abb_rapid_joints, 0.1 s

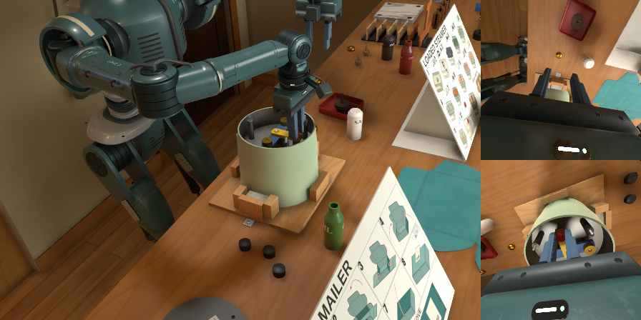R joints 92 17 -92 82 -88 88 71, 497 -32 170, 1 1 -100, -9 -100 -1, 17. L joints 113 58 -102 108 -76 94 -41, 427 267 255, 0 1 -100, 100 -1 0, 38. Torso joints 390. Base. Camera 882 -836 761, -45 66 -60, 86 50 -10
T_ROB_R: MoveAbsJ [92.2,16.6,-92.1,82.2,-88.0,88.3,70.6], vmax, fine, tool0;
T_ROB_R: g_MoveTo 16.9;
T_ROB_L: MoveAbsJ [113.3,57.8,-102.3,108.3,-76.1,93.8,-40.8], vmax, fine, tool0;
T_ROB_L: g_MoveTo 38.4;
Set_torso [390.1];
Set_base [0.0,0.0,0.0];

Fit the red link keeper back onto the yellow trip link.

T_ROB_R: MoveAbsJ [92.2,16.5,-92.1,82.1,-87.8,88.5,70.6], vmax, fine, tool0;
T_ROB_R: g_MoveTo 30.6;
